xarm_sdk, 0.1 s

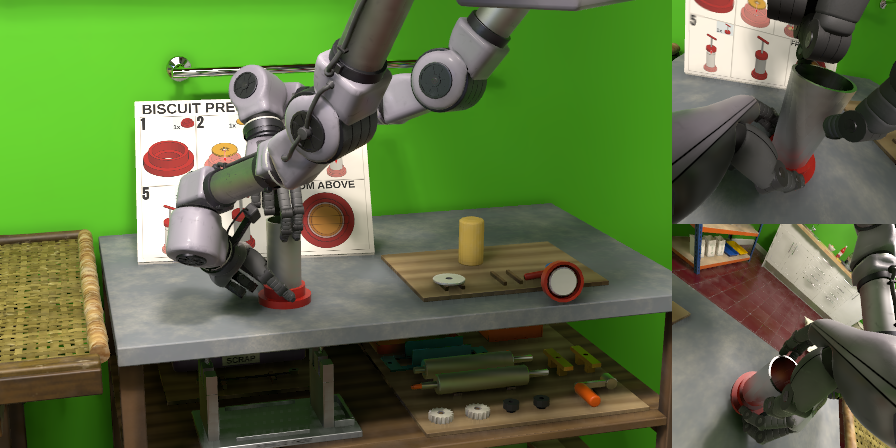R 447 -46 884, 0 0 -100, -77 64 0, 64, tips 15 7 124, 24 86 125, 5 87 126, -11 40 66, -27 38 60. L 455 -43 781, -47 -57 -68, -79 62 3, 61, tips 15 -8 124, 24 -81 125, 5 -87 125, -12 -43 55, -28 -40 51. Base. Camera -571 1296 1349, 55 -79 -27, -83 -56 -1
right.set_servo_cartesian([447.4, -45.6, 884.2, 179.9, -0.1, -129.6])
right.set_gripper_position(568)
right.move_thumb(15.3, 7.3, 124.2)
right.move_index(24.1, 86.1, 125.5)
right.move_middle(5.0, 86.8, 125.5)
right.move_ring(-11.3, 39.9, 65.9)
right.move_little(-27.1, 37.7, 59.7)
left.set_servo_cartesian([454.8, -43.1, 781.2, 177.4, -47.2, -126.1])
left.set_gripper_position(541)
left.move_thumb(15.4, -7.8, 124.4)
left.move_index(23.5, -80.6, 125.4)
left.move_middle(5.0, -87.1, 124.8)
left.move_ring(-11.8, -43.1, 55.4)
left.move_little(-27.7, -40.1, 51.0)
base.move(0.0, 0.0, 0.0)

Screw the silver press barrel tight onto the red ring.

right.set_servo_cartesian([448.3, -44.9, 883.2, 179.9, -0.1, -130.7])
right.set_gripper_position(439)
right.move_thumb(15.3, 16.1, 124.2)
right.move_index(23.0, 77.4, 125.5)
right.move_middle(5.0, 78.0, 125.5)
right.move_ring(-11.4, 39.8, 65.9)
right.move_little(-27.2, 38.1, 59.3)
left.set_servo_cartesian([453.7, -42.5, 779.2, 177.0, -47.1, -125.9])
left.set_gripper_position(409)
left.move_thumb(17.7, -51.8, 113.4)
left.move_index(21.6, -58.0, 121.3)
left.move_middle(5.0, -64.1, 120.8)
left.move_ring(-11.6, -42.4, 56.1)
left.move_little(-27.5, -40.2, 50.9)
